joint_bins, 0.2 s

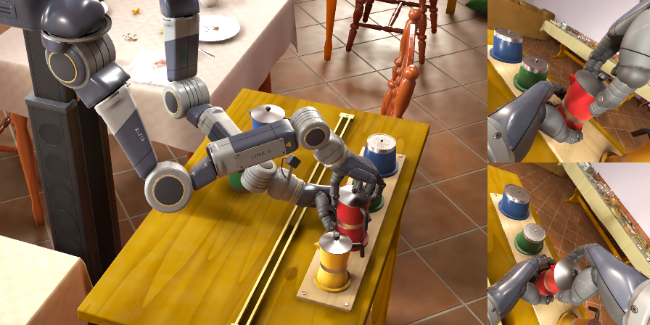R joints 8 42 -44 72 28 -66 0, 587 -1 127, 1 0 -100, 83 56 0, 64, tips 15 6 124, 24 85 125, 7 86 126, -10 43 55, -22 42 51. L joints -48 15 16 61 -77 -40 159, 586 2 43, 75 -46 -48, -52 -85 0, 75, tips 15 -1 124, 24 -91 125, 6 -92 125, -10 -40 66, -21 -40 59. Torso joints 642. Base. Camera 825 -1300 1159, -29 76 -59, 93 36 0

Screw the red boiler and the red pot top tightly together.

131 145 130 97 196 122 24 131 128 128 128 128 128 128 128 128 128 128 128 128 128 128 128 128 128 128 128 128 128 128 188 128 125 128 128 131 128 128 131 128 128 128 128 128 129 128 128 128 128 128
